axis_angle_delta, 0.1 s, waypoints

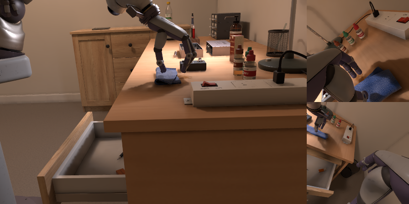R 477 137 960, 0 0 -100, 80 60 0, 106, tips 16 -12 136, 28 115 137, 5 116 138, -18 116 134. L 514 571 784, 0 0 -100, -63 -78 0, 42, tips 16 -22 137, 25 -80 138, 5 -81 138, -15 -82 134. Camera 1140 126 942, -81 48 -32, 52 85 -5

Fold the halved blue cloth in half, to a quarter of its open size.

right position: 0.0 0.0 0.0
left position: 0.0 0.1 -0.7; rotation: 0.29 -0.93 0.22 0.3; gripper: 4.4; thumb: 0.0 0.0 0.0; index: 0.0 0.0 0.1; middle: 0.0 0.0 0.0; ring: 0.0 0.0 0.0
